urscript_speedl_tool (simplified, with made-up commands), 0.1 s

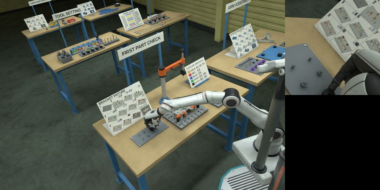R -92 1178 1201, -4 100 2, -86 -4 50, 13, tips 22 41 176, 22 89 178, 9 62 94, -14 58 84, -30 58 76. Base. Camera 1211, -8 57 81, 99 14 0

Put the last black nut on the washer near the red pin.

speedl(in_tool([-0.094, -0.079, -0.106, 0.00, 0.00, 0.00]), a=5)
rq_move(255)
set_thumb([0.000, 0.000, 0.000])
set_index([0.000, 0.000, 0.000])
set_middle([0.000, 0.000, 0.000])
set_ring([0.000, 0.000, 0.000])
set_little([0.000, 0.000, 0.000])
set_base([0.000, 0.000, 0.00])
